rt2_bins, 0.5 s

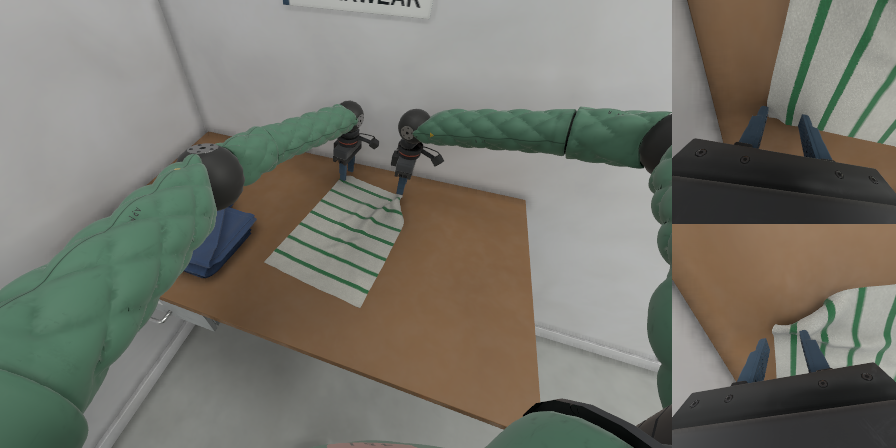R 829 -352 866, 0 0 -100, -86 51 0, 43. L 956 -201 839, 0 0 -100, -77 64 0, 44. Base. Head -10 48. Camera 145 -21 1511, 65 -11 -75, -17 -98 0

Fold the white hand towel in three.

0 126 125 129 128 128 128 154 129 123 112 128 128 127 154 128 128 128 128 128
